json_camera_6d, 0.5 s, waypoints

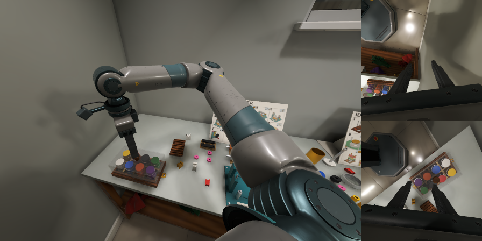R -188 107 470, -1 81 59, -51 -51 69, 62. L -553 284 185, -3 63 78, -99 6 -9, 58. Base. Head -36 36. Camera 609, 0 -81 -59
{"right": {"position": [-0.188, 0.107, 0.470], "rotation": [-0.858, 0.297, -0.418, -0.513, -0.508, 0.692], "gripper": 0.062}, "left": {"position": [-0.553, 0.284, 0.185], "rotation": [0.098, 0.777, -0.622, -0.995, 0.056, -0.087], "gripper": 0.058}, "base": [0.000, 0.000, 0.000], "head": [-0.627, 0.627]}

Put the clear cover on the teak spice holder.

{"right": {"position": [-0.186, 0.108, 0.468], "rotation": [-0.863, 0.298, -0.408, -0.506, -0.506, 0.699], "gripper": 0.062}, "left": {"position": [-0.553, 0.283, 0.186], "rotation": [0.088, 0.780, -0.619, -0.996, 0.053, -0.075], "gripper": 0.058}, "base": [0.000, 0.000, 0.000], "head": [-0.624, 0.627]}
